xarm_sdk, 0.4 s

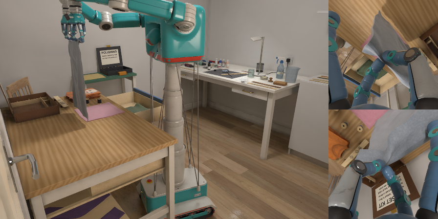R 584 -162 1282, 7 1 -100, 95 30 7, 0, tips 0 -7 123, 76 0 122, 0 6 123, -76 0 122. L 543 45 1284, 6 2 -100, 95 30 6, 1, tips 0 8 120, 75 0 122, 0 -6 118, -76 0 122. Base. Camera 551 1429 1383, -30 -89 -35, -94 33 -2
right.set_servo_cartesian([583.5, -162.0, 1282.1, 175.9, 0.4, 107.2])
right.set_gripper_position(0)
right.move_thumb(0.0, -6.7, 122.6)
right.move_index(75.7, 0.0, 121.5)
right.move_middle(0.0, 6.3, 122.9)
right.move_ring(-75.7, 0.0, 122.0)
left.set_servo_cartesian([543.0, 44.9, 1284.3, 176.4, 0.0, 107.2])
left.set_gripper_position(4)
left.move_thumb(0.0, 7.9, 119.7)
left.move_index(75.0, 0.0, 121.5)
left.move_middle(0.0, -6.0, 118.4)
left.move_ring(-75.7, 0.0, 121.9)
base.move(0.0, 0.0, 0.0)

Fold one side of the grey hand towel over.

right.set_servo_cartesian([557.7, -157.7, 1286.8, 176.5, -0.1, 104.0])
right.move_thumb(0.0, 16.8, 104.8)
right.move_index(76.0, 0.0, 121.3)
right.move_middle(0.0, -27.3, 93.2)
right.move_ring(-76.2, 0.0, 121.6)
left.set_servo_cartesian([535.6, 51.6, 1297.2, 177.1, -0.1, 104.0])
left.set_gripper_position(0)
left.move_thumb(0.0, -8.8, 107.6)
left.move_index(76.0, 0.0, 121.2)
left.move_middle(0.0, 16.9, 99.4)
left.move_ring(-75.5, 0.0, 122.0)
base.move(-0.2, 0.0, 0.0)
